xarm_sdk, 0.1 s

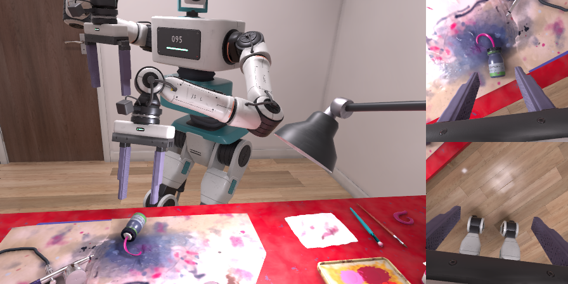R 440 17 272, 0 0 -100, 0 -100 0, 128. L 566 272 82, 30 15 -94, 44 -90 0, 64. Camera 931 732 454, -75 -54 -38, -60 80 5
right.set_servo_cartesian([439.8, 16.6, 272.5, -180.0, 0.0, 0.0])
right.set_gripper_position(850)
left.set_servo_cartesian([566.0, 272.1, 82.0, 180.0, -19.7, 26.4])
left.set_gripper_position(426)

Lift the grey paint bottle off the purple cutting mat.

right.set_servo_cartesian([439.9, 16.8, 272.4, -180.0, 0.0, 0.0])
left.set_servo_cartesian([571.4, 275.5, 59.0, 180.0, -19.8, 26.4])
